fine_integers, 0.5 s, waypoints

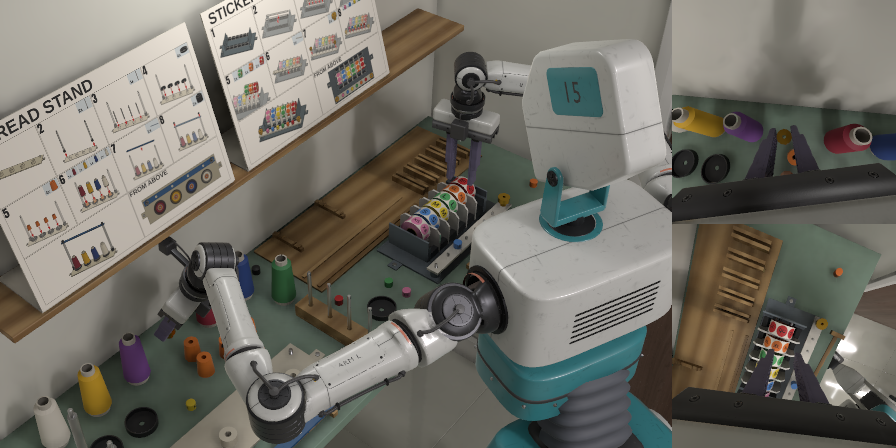R 506 -79 130, 0 0 -100, -81 -58 0, 36. L 424 615 76, 39 32 -86, 62 -78 0, 26. Base. Camera -810 832 1382, 68 -32 -66, -44 -90 -2
50567,-7920,12995,27938,-14367,-8,3628,42381,61502,7557,-27147,-9459,-7328,2585,0,0,0

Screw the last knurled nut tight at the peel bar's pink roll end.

50562,-7919,12999,27941,-14368,-2,3628,40342,42903,15568,-27386,-9117,-7344,17,-1,-7,-1
